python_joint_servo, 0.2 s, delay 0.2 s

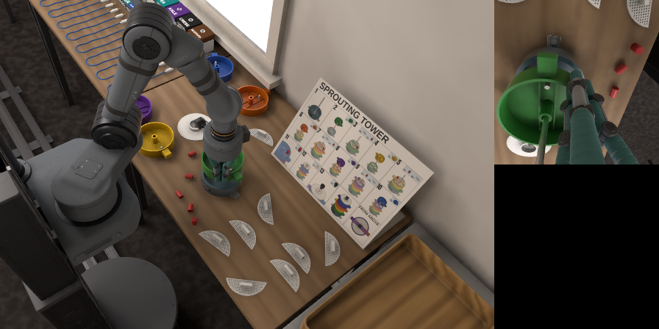R joints -31 68 14 135 -8 36 -7, 401 -72 103, 0 1 -100, -64 -76 -1, 6. Torso joints 713. Base. Camera -21 -618 1092, 41 44 -80, 79 -61 8
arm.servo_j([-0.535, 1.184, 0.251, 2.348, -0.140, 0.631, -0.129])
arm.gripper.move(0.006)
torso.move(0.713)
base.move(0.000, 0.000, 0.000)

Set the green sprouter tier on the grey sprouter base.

arm.servo_j([-0.586, 1.246, 0.392, 2.371, -0.076, 0.431, -0.101])
arm.gripper.move(0.000)
